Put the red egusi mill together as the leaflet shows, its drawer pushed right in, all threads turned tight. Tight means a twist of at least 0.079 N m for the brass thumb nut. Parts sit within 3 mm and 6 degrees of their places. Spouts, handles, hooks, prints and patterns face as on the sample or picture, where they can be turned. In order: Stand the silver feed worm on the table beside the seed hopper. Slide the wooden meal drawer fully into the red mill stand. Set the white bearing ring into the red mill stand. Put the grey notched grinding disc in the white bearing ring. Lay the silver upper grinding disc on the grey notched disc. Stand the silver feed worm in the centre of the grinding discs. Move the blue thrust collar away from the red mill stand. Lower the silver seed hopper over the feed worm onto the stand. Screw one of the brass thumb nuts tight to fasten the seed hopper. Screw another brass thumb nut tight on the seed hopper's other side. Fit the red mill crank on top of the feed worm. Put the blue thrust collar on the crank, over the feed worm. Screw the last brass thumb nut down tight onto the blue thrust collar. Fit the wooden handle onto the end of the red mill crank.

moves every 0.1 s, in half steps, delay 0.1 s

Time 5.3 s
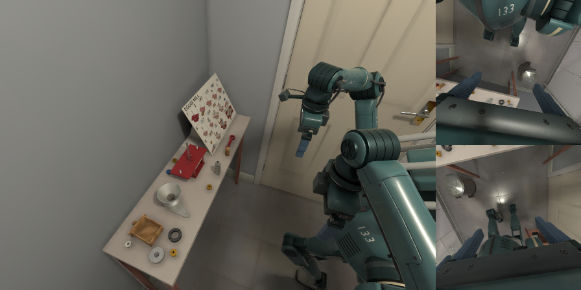C544 R566612366500600500532500595110e624584405 L561615306501600500468500405110e569585236

hold
R500496500 L500498500
R500490500e500490500 L500490500e500490500
R500480500e500478500 L500478500e500478500
R500468500e501466502 L500468500e500466500
R500460500e500460500 L500460500e500460500
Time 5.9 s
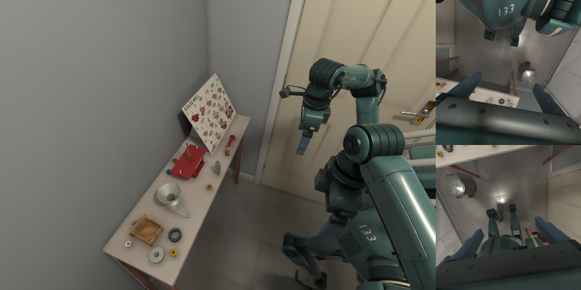C544 R566609366500600500532500595110e624582405 L561611306501600500468500405110e569583237

R500452500e499458498 L500452500e501458502
R500450500e498458496 L500450500e501458502
R500452500e499458498 L500452500e501458502
R500458500e500460500 L500458500e500460500
R500464500e501460502 L500464500e499462498
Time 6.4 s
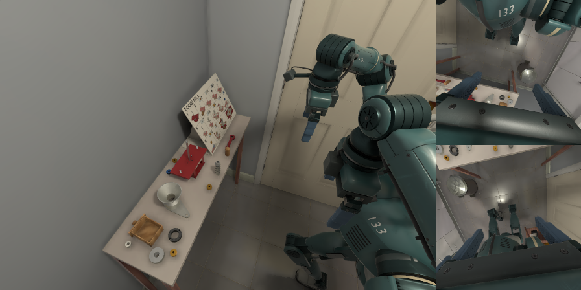C544 R566596366500600500532501595110e624571404 L561598306501600500468500405110e569571237

R500462500e501460502 L500462500e499460498
R500458500e500460500 L500460500e500460500
R500460500e500460500 L500460500e500460500
R500460500e500460500 L500460500e500460500
R500462500e500460500 L500462500e500460500
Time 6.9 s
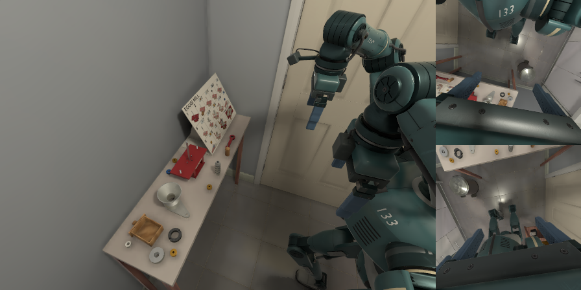C544 R566585366500600500532500595110e624560405 L561587306501600500468500405110e569560237

R500460500e500460500 L500460500e500460500
R500460500e500460500 L500460500e500460500
R500460500e500460500 L500460500e500460500
R500462500e500460500 L500462500e500460500
R500460500e500460500 L500460500e500460500
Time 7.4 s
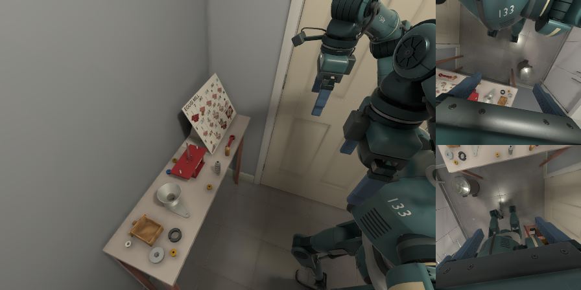C544 R566574366500600500532500595110e624549405 L561576306501600500468500405110e569549237

R500460500e500460500 L500460500e500460500
R500462500e500460500 L500462500e499460498
R500462500e500460500 L500462500e500460500
R500464500e501462502 L500464500e499462498
R500470500e502462504 L500470500e498462496
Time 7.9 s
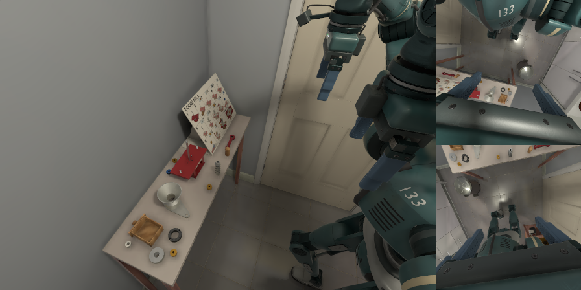C544 R566562366500600500532500595110e624535405 L561564306501600500468500405110e569536237

R500482500e502472504 L500482500e498472496
R500492500e501488502 L500492500e499486498
hold
hold
hold
L500498500
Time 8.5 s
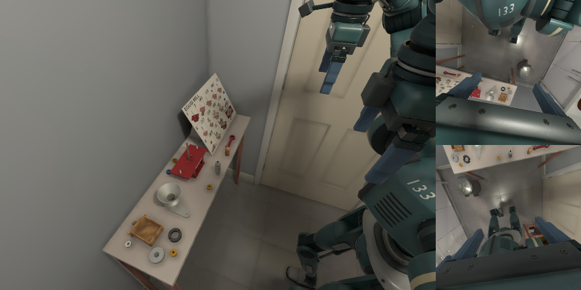C544 R566560366500600499532501595110e624532405 L561562306501600500468500405110e569532236

hold
B504498500
B511494499
B520490498
B529485498
B537481497
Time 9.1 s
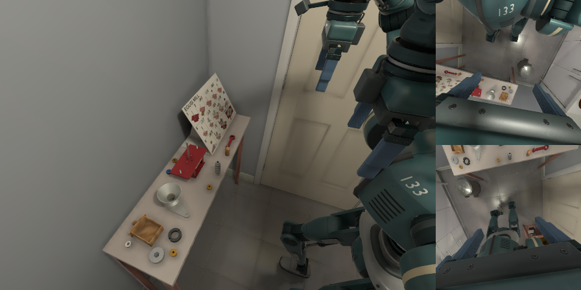C544 R563560370500600500532500595110e621532409 L558562309500600500468500405110e565532240

B544478497
B549475496
B553472496
B557470495
B559470495
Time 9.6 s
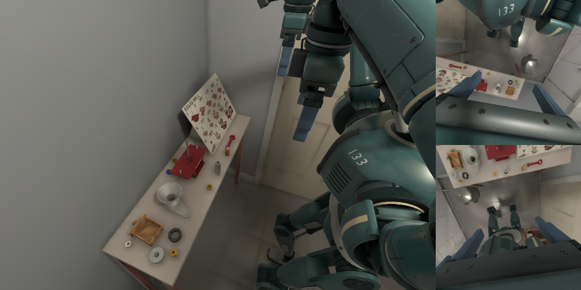C544 R545560391500600500533500594110e603532429 L538562331501600500467500406110e545532261

B560470495
B559470496
B558470496
B555471496
B550474496
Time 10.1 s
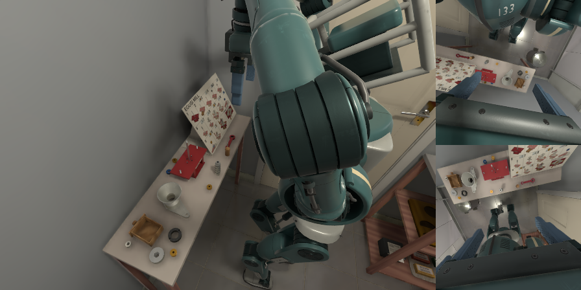C544 R518560422500600500535501594110e576532461 L511562362501600500465500406110e514532294

B544477496
B538481496
B532484497
B523488498
B514492499
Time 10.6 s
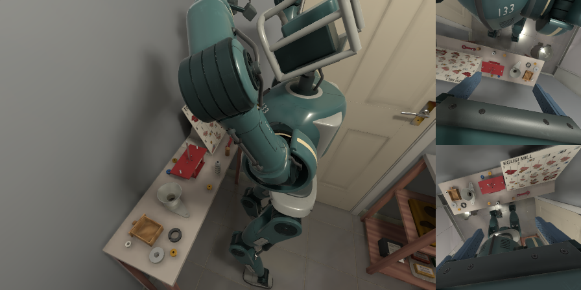C544 R503560440500600499536501593110e563532476 L495562380501600500464500407110e500532310

B506497500
hold
hold
hold
hold
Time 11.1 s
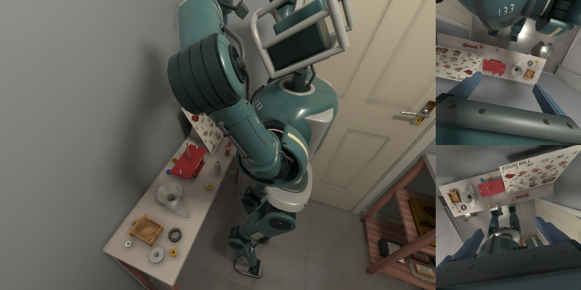C544 R501560443500600500537500593110e561532479 L493562383501600500464500407110e497532313

E501501
E515512
E539531
E560548
E562550
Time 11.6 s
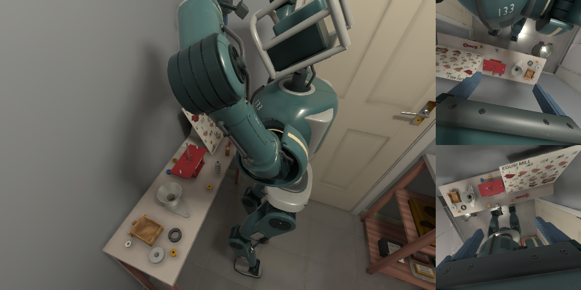C544 R501560443500600500537500593110e561532479 L493562383501600500464500407110e497532313

E544535
hold
hold
hold
hold
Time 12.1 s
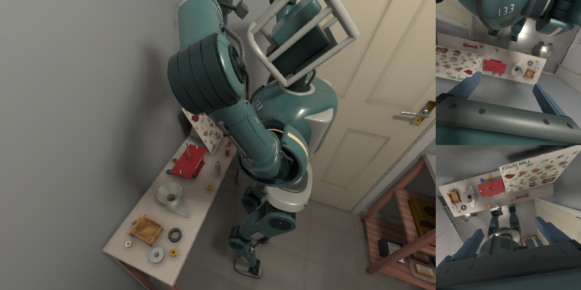C544 R501560443500600500537500593110e561532479 L493562383501600500464500407110e497532313

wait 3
L500500502502500500500
L504502507505498497500
L510504514508498492500
L514506523513498487500e481512498
L518506531518494481500e473516498
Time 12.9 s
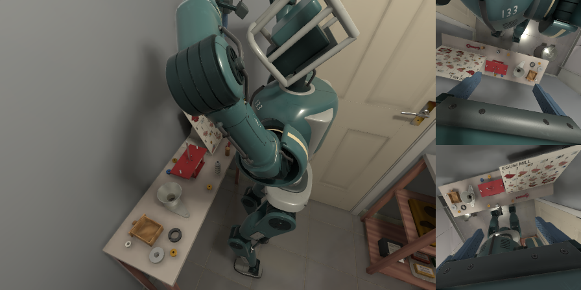C544 R501560443500600500537501593110e561532479 L494562385505600505465506407110e495534313

L523504538521492476500e470520495
L531500542526490471500e468524493
L536492545528486464500e463530490
L538482546531484458500e458536489
L540470546531482449500e456542488
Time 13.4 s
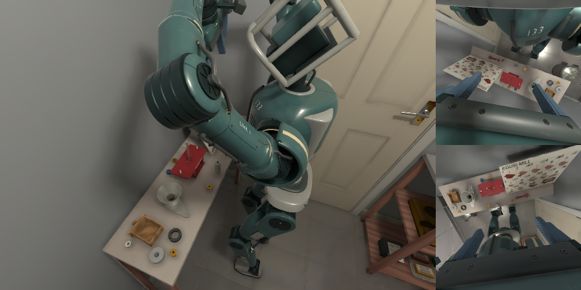C544 R501560443500600500537501593110e561532479 L501563395526593526477532408110e488539311

L539458544532478443500e457546486
L535442541530474435500e457552484
L524426531527472426500e456558482
L511412522525472418500e460562479
L493400514522472410500e464564478
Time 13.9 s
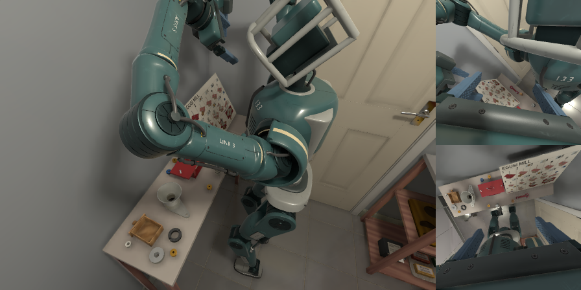C544 R501560443500600500537501593110e561532479 L511549407560555558524556421110e476552308

L479396507514474404500e470560478
L475402508502476397500e481546482
L472416519488482390500e489528490
L461436534474486383500e494512499
L440464551464488375500e495506503
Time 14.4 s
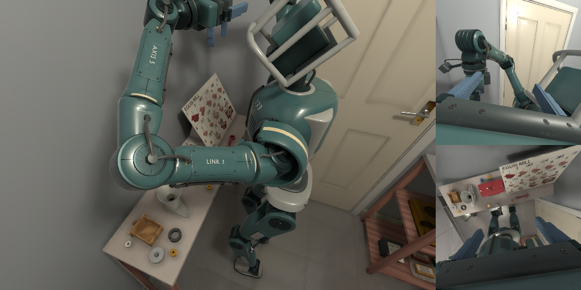C544 R501560443500600500537500593110e561532479 L506523410563490577578508437110e469565303

L422492560459488372500e496504507
L406520564456486371500e496502507
L400550561456484371500
L398580555454480369500
L405612548454476369500
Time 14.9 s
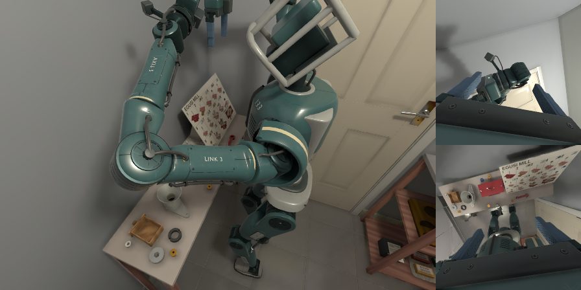C544 R501560443500600500537500593110e561532479 L484523426521469593529411463110e468566305

L417634532455472375500e496502509
L430652517455466381500e499496506
L448664498454462388500e498498507
L467676481452458394500e496500509
L479682466451452399500e495502512
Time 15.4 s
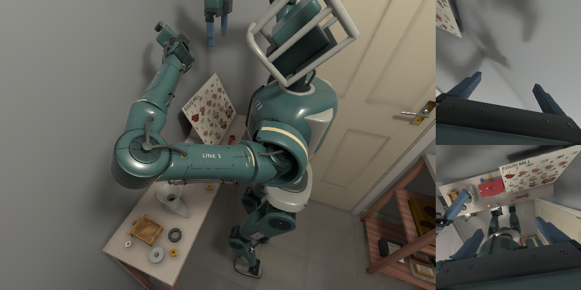C544 R501560443500600500537501593110e561532479 L463561433478514597427432494110e467566307

L491680453451448409500e492506516
L500672440450446420500e488510519
L512656431450448430500e488510519
L523636425452448439500e488510519
L530614421453450450500
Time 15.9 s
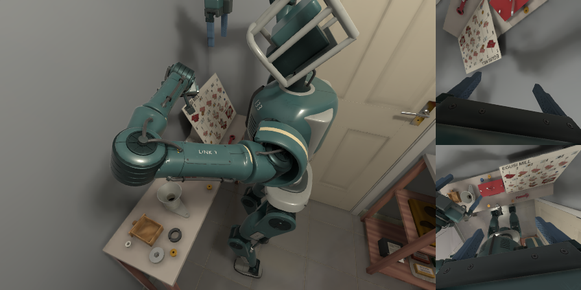C544 R501560443500600500537501593110e561532479 L462608419476574563406499465110e464569311

L533594422455454459500
L532576428459460467500
L531558433463466474500
L529544440466472479500e493514512
L523532451472476484500
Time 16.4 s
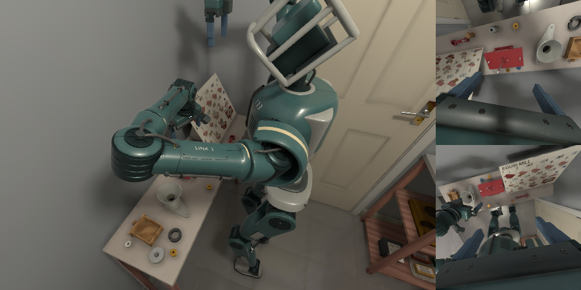C544 R501560443500600500537500593110e561532479 L470633398492598520431509428110e462571314

L518524463477482489500
L514514472484488494500
L508508484491492496500
hold
L500500498
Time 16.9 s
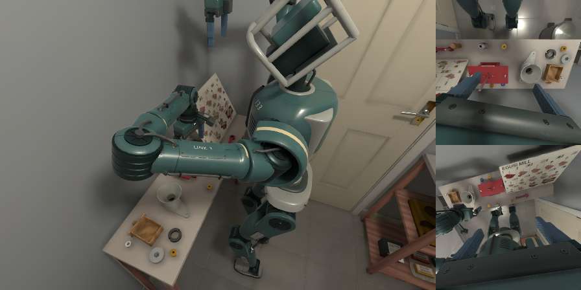C544 R501560443500600500537501593110e561532479 L475639389500600500444500417110e461572316

hold
hold
L511494510500500498500
L524494521497498497500
L537514532497496495500
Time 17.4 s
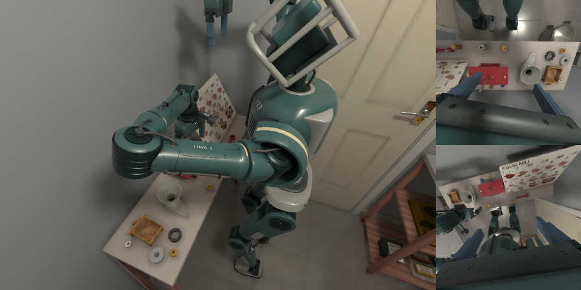C544 R501560443500600500537500593110e561532479 L477638390501600499445500417110e461572317

L547540540496492491460
L552560543493490487460
L549572542492488485460
L546580536492488483460
L543584535491488481464e490554562
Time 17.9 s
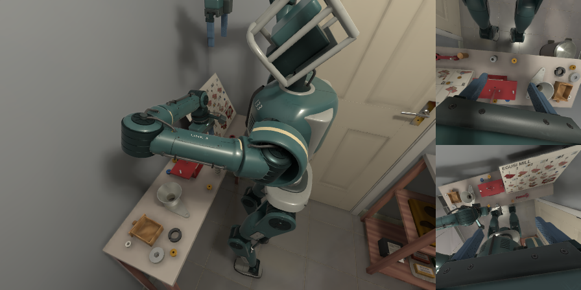C544 R501560443500600500537500593110e561532479 L491655402514599492453500412077e457580339

L540584531491488481500e496556559
L538586530492488483500
L533584525494488485500
L527580520497490486500
L518564514498494492500
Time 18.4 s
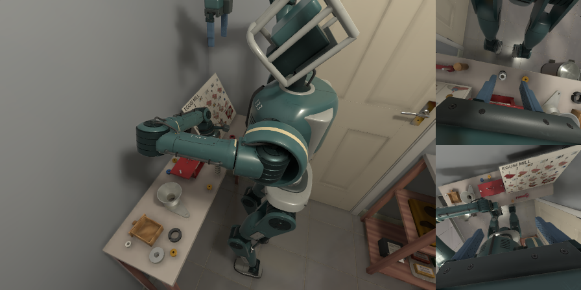C544 R501560443500600500537500593110e561532479 L499676409529595488462500407050e457594350

L511546510499496496500
L505526505
L502514501
hold
hold
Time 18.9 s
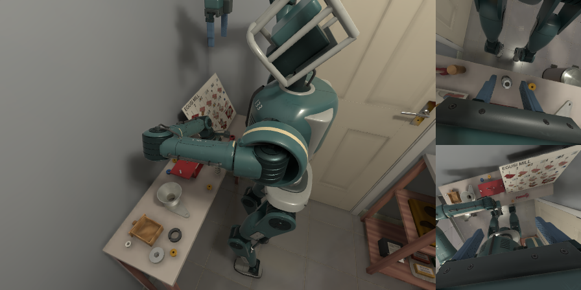C544 R501560443500600500537500593110e561532479 L502685410532594488465500406050e457603354

hold
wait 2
L496516501
L494534501500498498500e504518509
L498544500
L500546500500500500500
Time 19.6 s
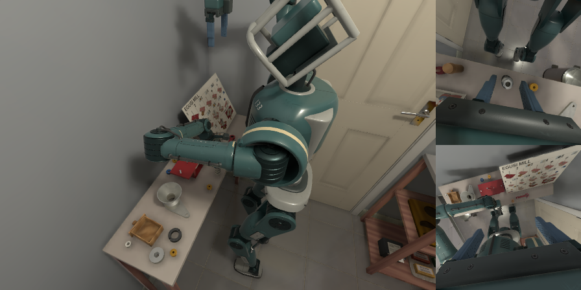C544 R501560443500600500537500593110e561532479 L501690411533594488465500406050e458605355

L500538502
L500526500
L500512500
hold
hold
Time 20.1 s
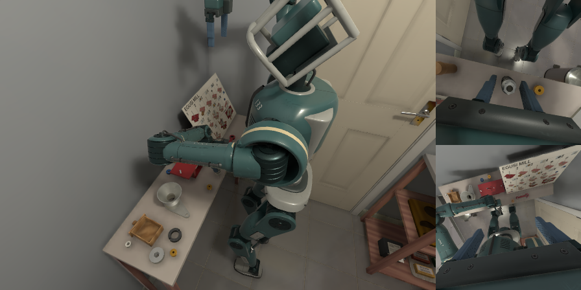C544 R501560443500600500537500593110e561532479 L501697411533594488465500406050e459610356

L500500500500500500471
hold
hold
hold
hold
L500500500500500500492
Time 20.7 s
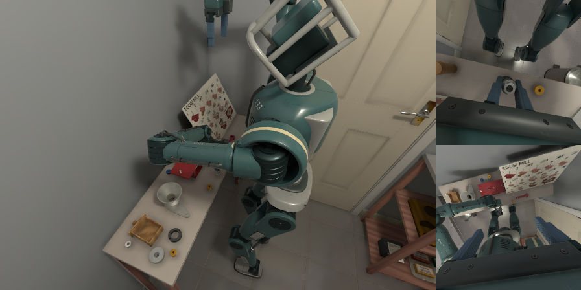C544 R501560443500600500537501593110e561532479 L501697411533594488465500406026e459610356

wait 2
L503488487
L505476470
L503470444
L499470418e484466432
L487476404e486466415
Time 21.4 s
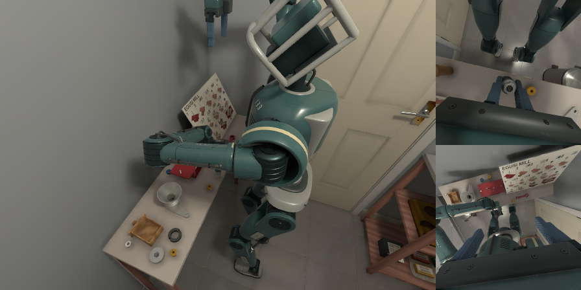C544 R501560443500600499537501593110e561532479 L502693404532594488465500406026e457607350

L470484400e490468400
L453492406e498476400
L438500414e507486402
L431510428e509490420
L434518446e511500444
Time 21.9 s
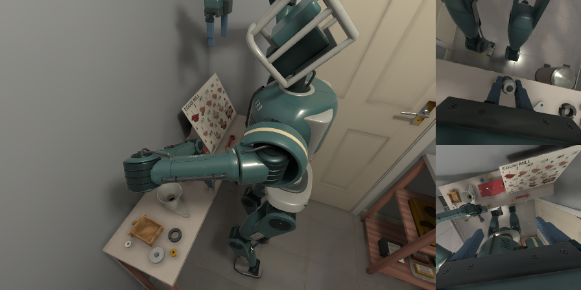C544 R501560443500600499537501593110e561532479 L492690378533594488465501406026e455599324

L453522468e509518461
L473524484e507530478
L489524497
L498520499
L500510500
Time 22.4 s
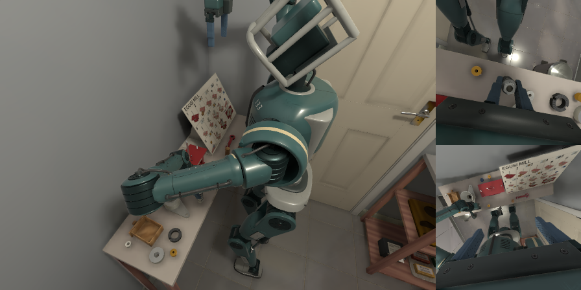C544 R501560443500600500537500593110e561532479 L482696370533594488465500406026e458604314

hold
hold
L500502500500500500512
hold
hold
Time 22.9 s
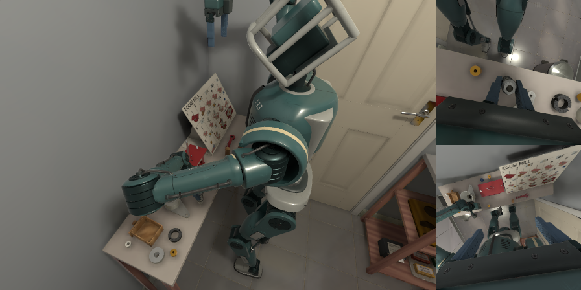C544 R501560443500600500537501593110e561532479 L482697370533594488465500406033e458604314

hold
L499492502
L493478504
L480460503
L467442500
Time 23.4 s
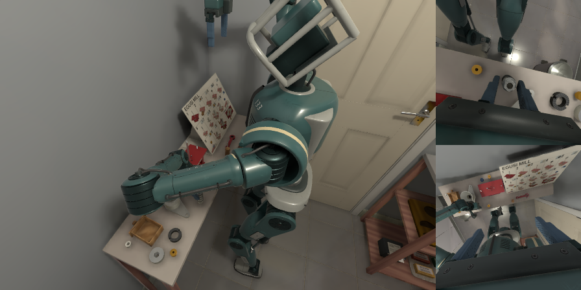C544 R501560443500600500537501593110e561532479 L480694370533594488465500406038e458603314

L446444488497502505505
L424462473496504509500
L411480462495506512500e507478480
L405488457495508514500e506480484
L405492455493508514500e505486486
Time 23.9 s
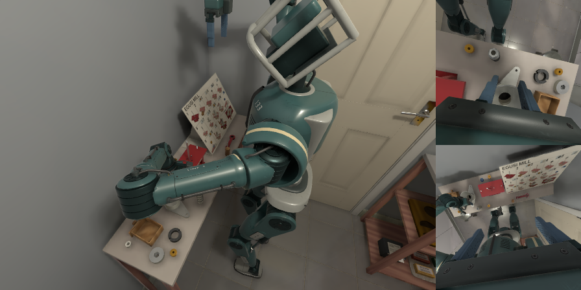C544 R501560443500600499537501593110e561532479 L461684364525595484462495408043e459596309

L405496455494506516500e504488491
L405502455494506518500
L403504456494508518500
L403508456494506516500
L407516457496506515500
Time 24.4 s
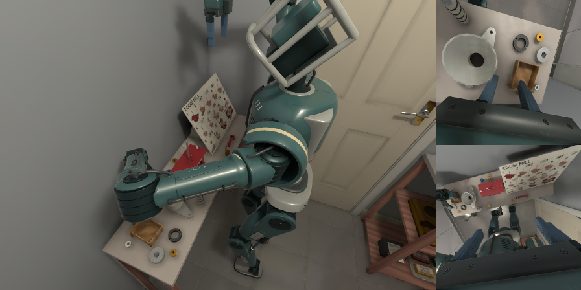C544 R501560443500600500537501593110e561532479 L435683352510597478457484411043e460594306

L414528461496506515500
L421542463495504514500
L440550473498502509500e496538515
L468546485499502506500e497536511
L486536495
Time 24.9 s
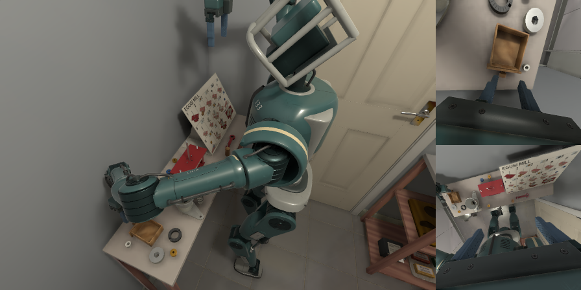C544 R501560443500600500537500593110e561532479 L415693342499597475457477413043e459600309

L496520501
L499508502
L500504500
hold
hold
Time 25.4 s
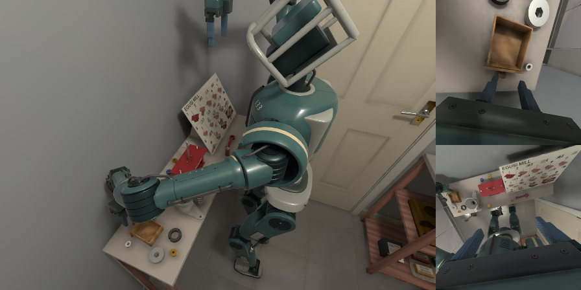C544 R501560443500600500537501593110e561532479 L413697342497597475456476413043e459604310

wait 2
L503514503
L503532505
L503544505
L500544502
L500536500
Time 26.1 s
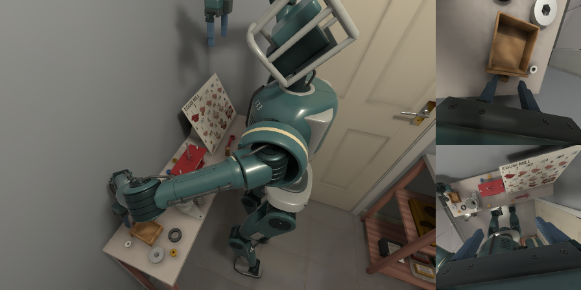C544 R501560443500600500537500593110e561532479 L414703342497597474456476413043e458607312

L500524500
L500512502
hold
hold
L500500498500500500466
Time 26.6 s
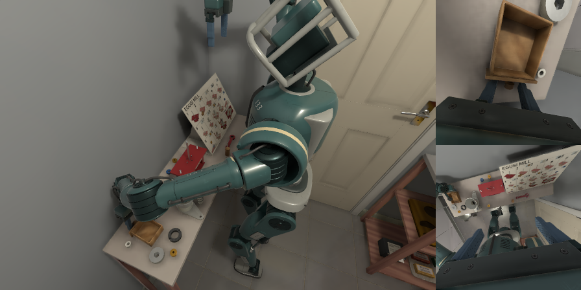C544 R501560443500600500537500593110e561532479 L414709343497597475456476413043e458611314

hold
hold
hold
hold
hold
